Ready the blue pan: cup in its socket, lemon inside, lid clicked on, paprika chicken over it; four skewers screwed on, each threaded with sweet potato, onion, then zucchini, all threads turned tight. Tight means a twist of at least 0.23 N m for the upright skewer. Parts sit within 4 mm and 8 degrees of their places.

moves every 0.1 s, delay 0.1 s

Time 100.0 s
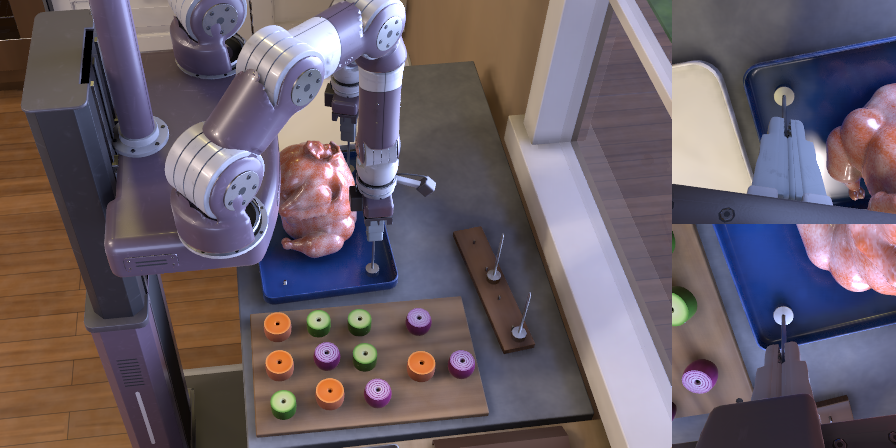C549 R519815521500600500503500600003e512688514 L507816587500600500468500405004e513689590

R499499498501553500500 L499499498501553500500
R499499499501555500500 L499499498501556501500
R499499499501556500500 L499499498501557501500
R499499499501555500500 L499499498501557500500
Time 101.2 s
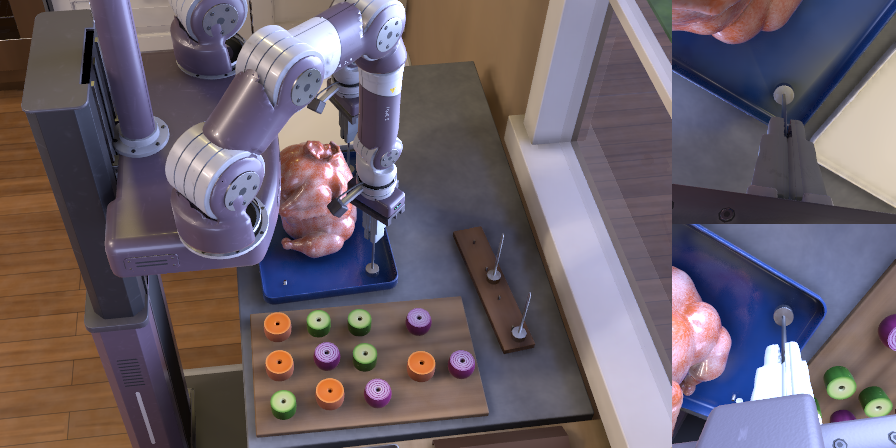C549 R518816520500600500561500421004e512688514 L508816587500600501466499594004e512689590

R499499499501555500500 L498499498500555501500
R499499498501555500500 L498499498501556501500
R499499498501555500500 L498499498501556501500e504500500
R499499499501556500500 L498499499501556501500
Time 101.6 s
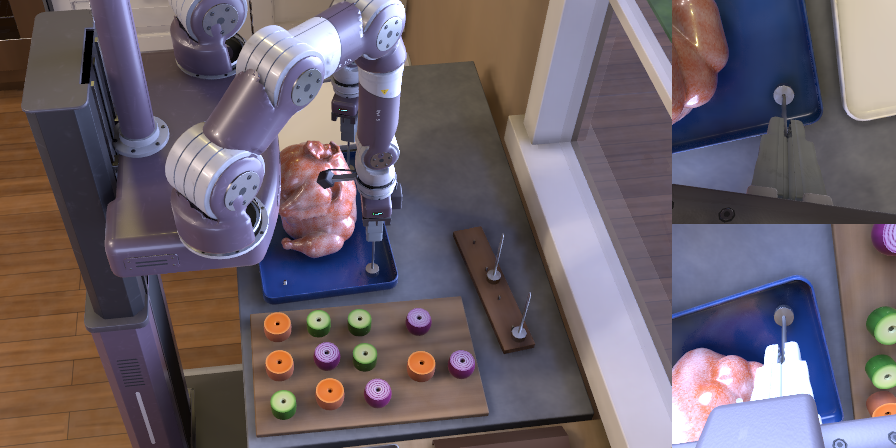C549 R518816520501600500483500401004e511688514 L508816587500600500546500589004e513689590

R499499498501555501500 L498499499501555501500
R499500498501555501500 L498499499501555501500
R499499498501555500500 L498499499501555500500
R499499498501554500500 L499499499501555500500
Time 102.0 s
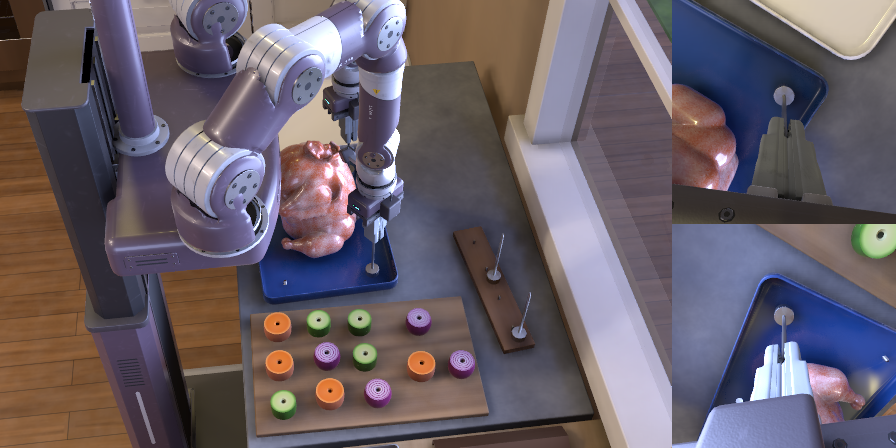C549 R518816521500600500416500446004e511688514 L507816587500600500596500527004e513689590

R499499498501554500500 L499499499501555500500
R499499498500551500500 L499499499501552500500
R499499498500533500500 L499499499501533500500
L499499499500513500500
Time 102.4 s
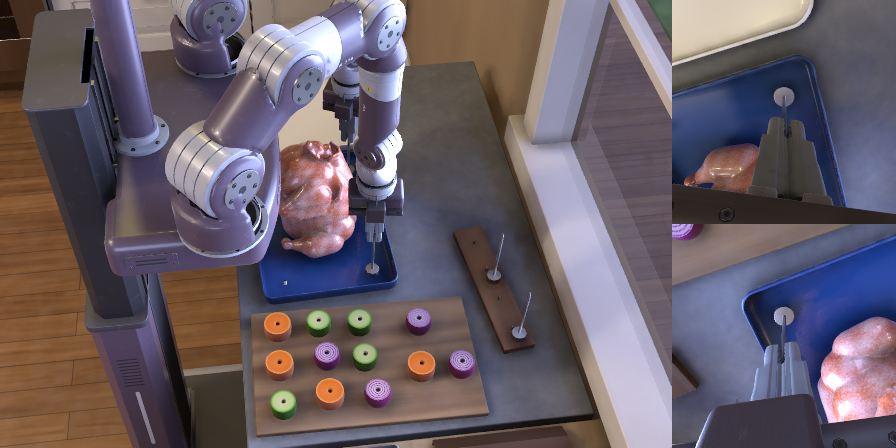C549 R519816520500600500401500511004e512688514 L507816587500600501592500460004e513689590

L499499499500502500500
hold
hold
R499499499500500500536 L499499499500500500536
hold
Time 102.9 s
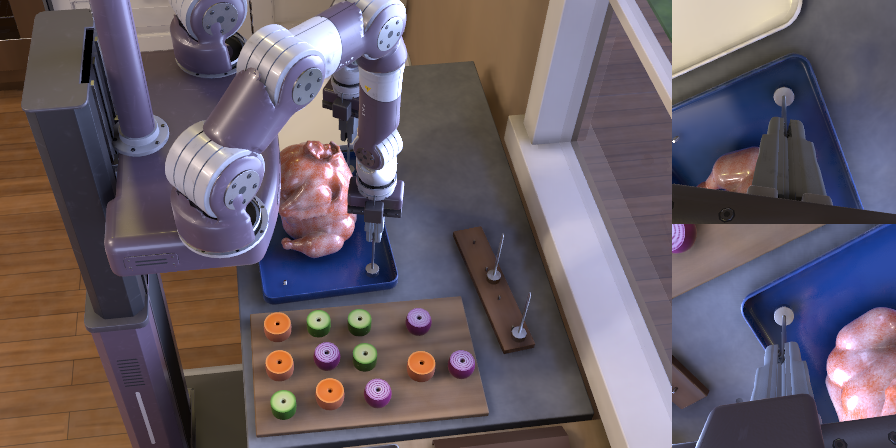C549 R519816520500600500401500513004e512688514 L507816587500600500591500458004e513689590

hold
hold
R499500499500499499500
R499500499500497499500 L500499499500497501500
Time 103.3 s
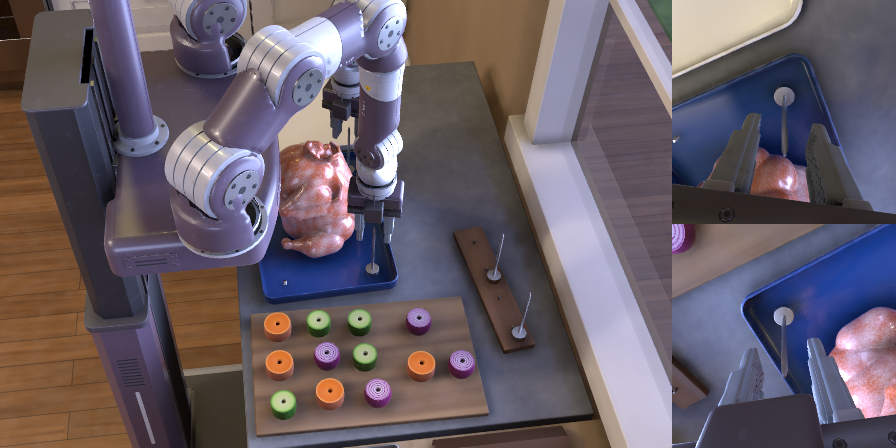C549 R519816520500600500401500513040e511689514 L507816587500600500591500458040e513689590

R499499499501494500500 L499499498499494503500
R499499499501493500500 L499499499499493504500
R499499499500493500500 L499499499499493504500
R499500499500493500500 L499499499499493504500
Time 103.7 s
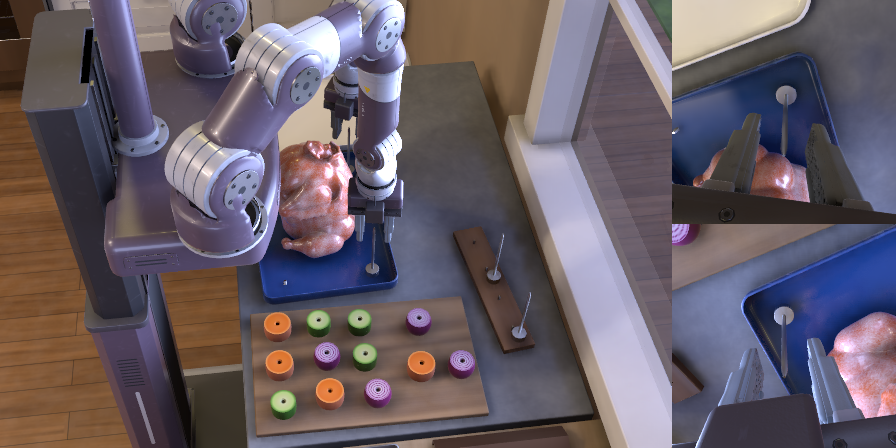C549 R518816520500600500400500504040e511689514 L507816587496600499594504466040e514689590

R499500499500493500500 L499499499499493504500
R499499499500493500500 L499499499499494504500
R498499498500493500500 L499499499499494504500
R499499499500493500500 L500499500499493504500
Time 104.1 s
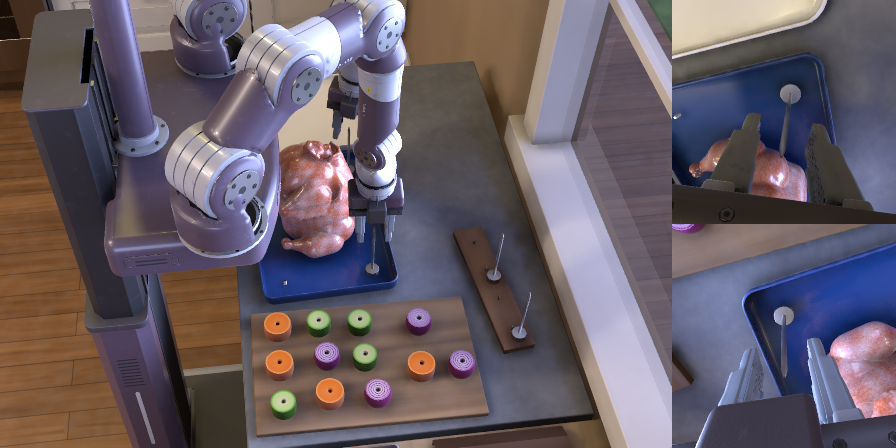C549 R518816520500600500400500494040e511689514 L507816587490599497596509475040e516689590

R500499499500493500500 L499500499499493504500
R499500499500493500500 L497501497499494503500
R498500498500493500500 L497500497
R498499498500493500500
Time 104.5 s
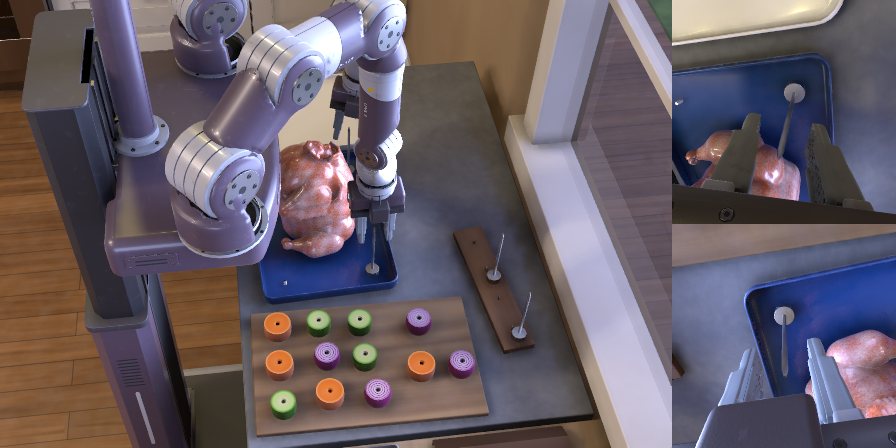C549 R519816521500600500401500483040e511689514 L507817587485599494598513484040e518690592

R499499499501493500500
R499500499501494500500
hold
hold
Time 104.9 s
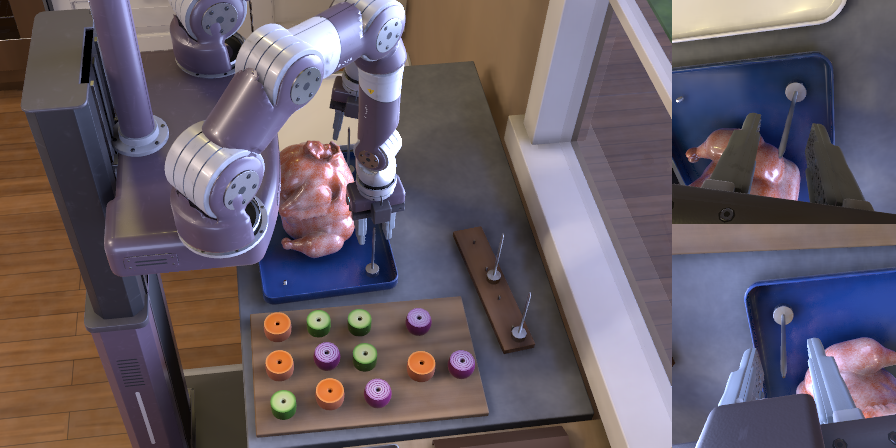C549 R518816521500600501403500474040e511689513 L507817587485599494598514484040e518690592

hold
L500499499
L502498500501497498500
L500499499501494497500
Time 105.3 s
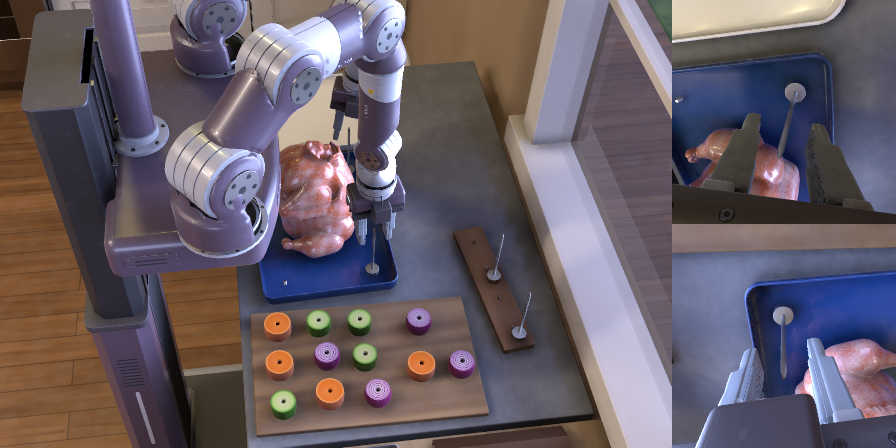C549 R518816521500600501403500474040e511689513 L508816587486599494598513486040e518690592

L498499498501493496500
L496499498501493496500
R499499498500500499500 L494499497501492497500
R499499499 L496500497500492497500
